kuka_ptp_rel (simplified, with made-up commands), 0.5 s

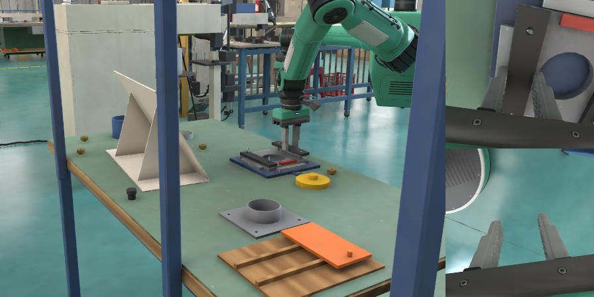R joints 88 42 -88 126 -92 91 1, 444 -139 922, 1 0 -100, 99 -12 1, 42. L joints -51 126 23 136 82 -51 27, 378 299 831, -1 -1 -100, 69 72 -2, 29. Torso joints 574. Base. Camera 211 1824 1262, 23 -93 -28, -97 -25 1

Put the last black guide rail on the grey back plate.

L: PTP_REL {A1 -2.54, A2 0.76, A3 -0.02, A4 -0.79, A5 -2.36, A6 1.36, A7 1.47}
L: GRIP(0.0)
